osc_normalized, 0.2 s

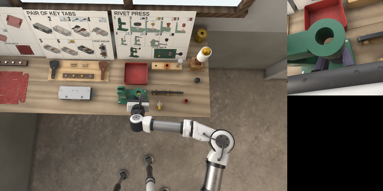R 284 629 69, 34 63 -70, 88 -48 -1, 27. Camera 230 450 1066, 8 16 -98, 89 -45 -1

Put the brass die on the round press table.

[0.000, 0.000, -0.024, 0.000, 0.000, 0.000, 1.00]
